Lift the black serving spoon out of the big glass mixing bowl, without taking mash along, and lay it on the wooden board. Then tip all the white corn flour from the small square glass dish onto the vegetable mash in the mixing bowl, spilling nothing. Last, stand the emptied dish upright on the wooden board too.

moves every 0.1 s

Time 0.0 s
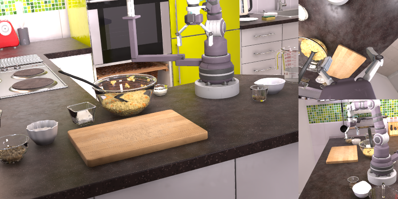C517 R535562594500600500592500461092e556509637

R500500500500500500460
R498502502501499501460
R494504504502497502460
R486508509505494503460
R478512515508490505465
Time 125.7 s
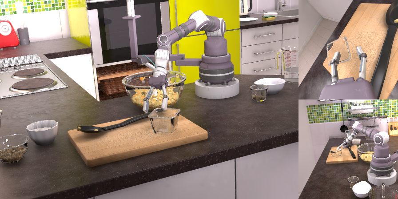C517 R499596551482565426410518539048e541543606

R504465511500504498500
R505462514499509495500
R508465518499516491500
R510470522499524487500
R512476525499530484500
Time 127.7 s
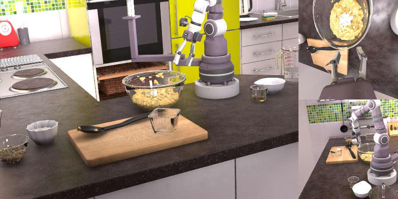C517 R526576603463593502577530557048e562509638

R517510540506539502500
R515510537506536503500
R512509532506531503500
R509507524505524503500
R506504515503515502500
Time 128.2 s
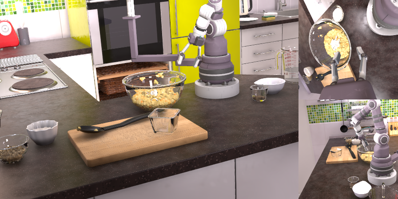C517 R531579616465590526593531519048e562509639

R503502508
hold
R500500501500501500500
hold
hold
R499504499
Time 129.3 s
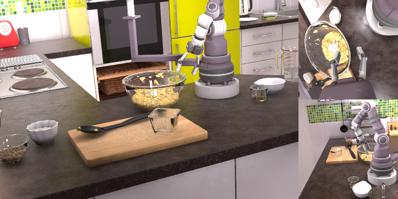C517 R529587617466590528594531515048e564511632

R493522499
R495516500
R498509500
hold
hold
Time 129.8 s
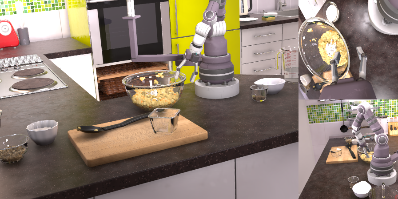C517 R528593617466590527594531515048e565513626

hold
R500500500500500500460
R500500500500500500460
R500500500500500500460
hold
R500500500500500500460
hold
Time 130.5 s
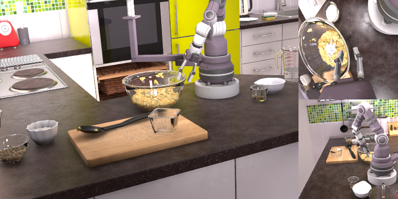C517 R528593617466590527594531515024e565513626

hold
hold
hold
R500500500
hold
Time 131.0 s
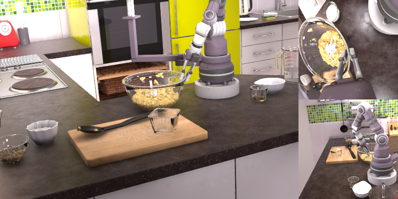C517 R528593617466590527594531515008e565513626

R497500500
R494500499
R488500498
R484500497
R479500496
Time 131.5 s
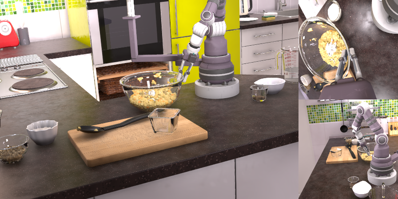C517 R525593616466590528594531515008e564514624

R476500496500500500500
R474500496
R474500496
R474500496
R474500495
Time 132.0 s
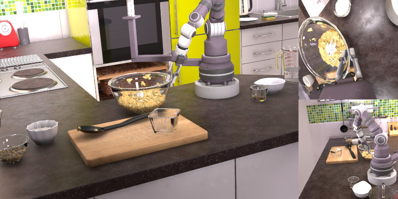C517 R514593614466590528594531515008e560517619

R474500495
R475500495
R476500496
R479500496
R483500497
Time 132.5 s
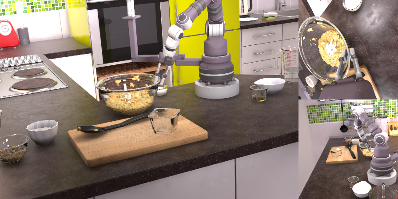C517 R504593612466590528594531515008e554521615

R488500498
R493500499
hold
hold
hold
R500500500500500500540
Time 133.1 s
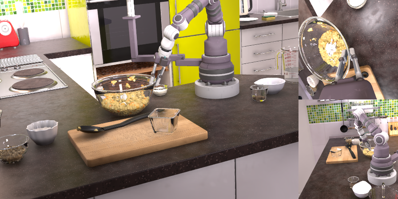C517 R501593612466590528594531515008e552522614

R500500500500500500540
R500500500500500499540
R500500500500500499540
R500500500500500500540
R500500500500500500500
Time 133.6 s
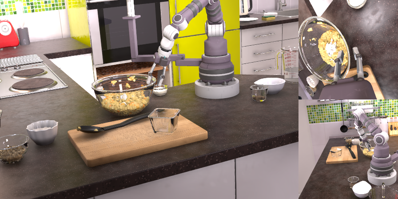C517 R501593612466590528594531515032e552522614

hold
hold
hold
hold
R500499500
R502495501
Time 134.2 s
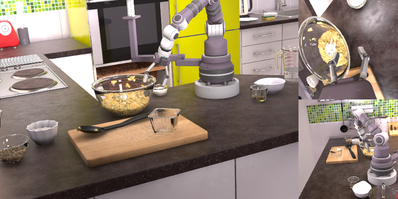C517 R501593612466590528594531515055e552522614

R504489501
R508480500
R512470499
R518461497
R524456496
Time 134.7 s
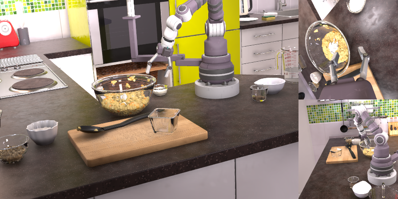C517 R504583612466590528594531515055e557517619

R527456493
R528460493
R523469493
R518479495
R510488497
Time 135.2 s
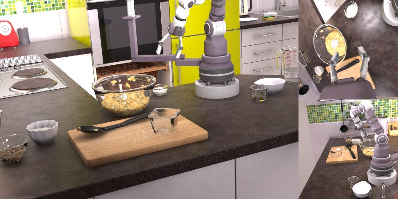C517 R515568609466590527594531515055e564512628

hold
hold
hold
hold
hold
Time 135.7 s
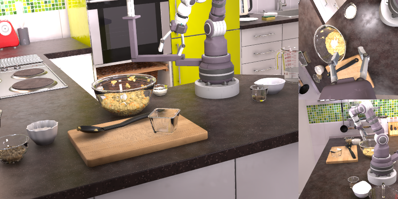C517 R516566609466590528594531515055e564512628

hold
hold
hold
hold
hold
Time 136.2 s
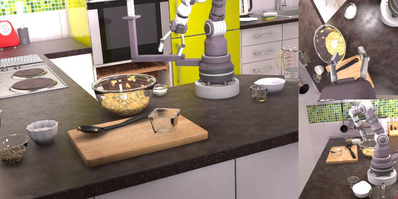C517 R516566609466590528594531515055e564512628

done
